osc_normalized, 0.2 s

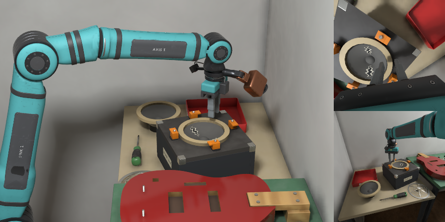R 716 -233 944, -1 0 -100, 90 43 -1, 28. Base. Camera -357 -1456 1814, 52 72 -47, 81 -59 -2

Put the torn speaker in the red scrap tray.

[0.001, -0.001, -0.083, 0.000, 0.000, 0.000, 0.48, 0.000, 0.000, 0.000]
